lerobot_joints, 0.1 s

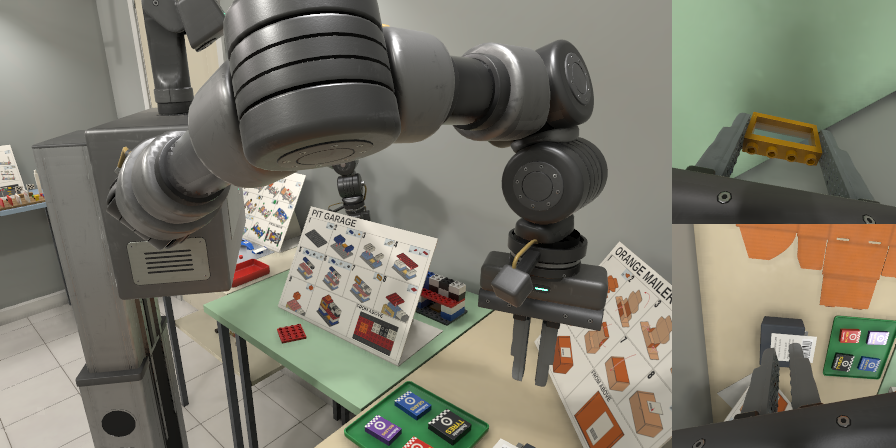R joints 134 55 -133 101 -81 22 73, 479 -470 336, -1 0 -100, -83 56 0, 12. L joints 82 72 -109 88 -54 -2 93, 466 564 74, 16 -4 -99, 23 97 0, 63. Torso joints 787. Base. Camera 237 -863 652, 10 94 -33, 99 -11 -4
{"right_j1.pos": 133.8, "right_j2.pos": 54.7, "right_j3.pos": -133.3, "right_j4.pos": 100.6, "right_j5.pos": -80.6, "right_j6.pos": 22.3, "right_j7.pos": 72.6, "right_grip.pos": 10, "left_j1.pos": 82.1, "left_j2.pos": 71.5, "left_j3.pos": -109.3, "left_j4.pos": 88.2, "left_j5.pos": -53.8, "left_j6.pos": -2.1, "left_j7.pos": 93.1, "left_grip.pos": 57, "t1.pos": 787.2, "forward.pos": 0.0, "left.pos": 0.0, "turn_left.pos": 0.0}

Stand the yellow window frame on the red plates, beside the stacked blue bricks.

{"right_j1.pos": 133.7, "right_j2.pos": 54.6, "right_j3.pos": -133.3, "right_j4.pos": 100.4, "right_j5.pos": -80.5, "right_j6.pos": 22.4, "right_j7.pos": 72.4, "right_grip.pos": 10, "left_j1.pos": 91.5, "left_j2.pos": 73.2, "left_j3.pos": -109.0, "left_j4.pos": 92.3, "left_j5.pos": -63.5, "left_j6.pos": -0.4, "left_j7.pos": 92.3, "left_grip.pos": 48, "t1.pos": 786.8, "forward.pos": 0.0, "left.pos": 0.0, "turn_left.pos": 0.0}
